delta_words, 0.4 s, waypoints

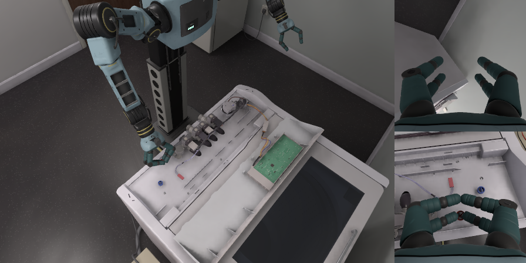R -101 879 412, 44 71 -55, -78 0 -63, 0, tips 19 -6 108, 19 8 108, -19 12 110, -19 -11 110. L 522 885 1108, 51 65 -57, 81 -58 7, 60, tips 19 38 131, 19 -38 131, -19 -38 131, -19 38 131. Camera 1902, 2 84 54, 100 -2 0

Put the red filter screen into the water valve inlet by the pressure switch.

R right 6 up 18 away 80 tipnear 18 ccw 11 tipright 18t500500499i500499499m500496498r500504498 L right 0 open 1t500500500i500500500m500500500r500500500
